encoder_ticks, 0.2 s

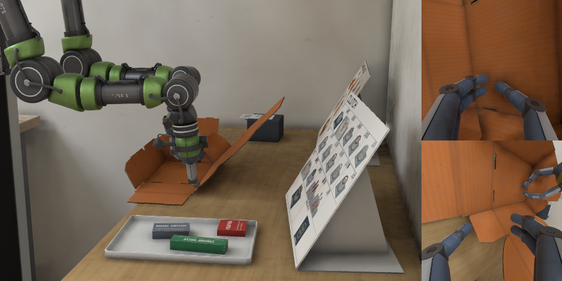R joints -3 12 81 4 -87 -94, 542 -90 944, -2 69 -72, -15 71 68, 66, tips 0 -43 145, 12 40 147, -12 40 147. L joints -8 -2 93 6 -107 -7, 472 132 905, 39 -23 -89, -88 17 -43, 14, tips 0 15 145, 12 -16 146, -12 -16 146. Torso joints 795. Base. Camera 904 -1537 1367, -21 95 -23, 98 22 -1
2009,2179,2967,2091,1057,981,66,0,-43,145,12,40,147,-12,40,147,1960,2030,3109,2117,836,1972,14,0,15,145,12,-16,146,-12,-16,146,795,0,0,2048

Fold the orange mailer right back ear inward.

2045,2215,2879,2177,1151,839,66,0,-42,145,12,41,147,-12,41,147,1961,2032,3090,2119,855,1969,31,0,33,150,12,-16,147,-12,-16,146,795,0,0,2048
